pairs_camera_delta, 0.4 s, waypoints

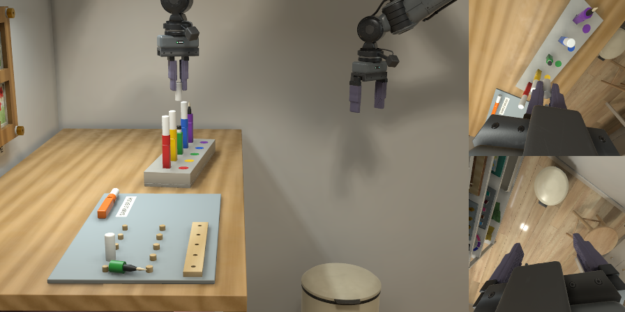R 366 -138 1753, -1 97 25, 77 -15 62, 94. L -139 -176 1582, -1 97 24, 95 -7 29, 16. Base. Camera 437, 0 -97 -25

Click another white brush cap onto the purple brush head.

R: position x=+0 y=+0 z=+0 | L: position x=+15 y=-22 z=+149 rotation rx=+0.1 ry=-18.1 rz=-4.5 grip=-16 | base forward=+0 left=+0 turn_left=+0.0
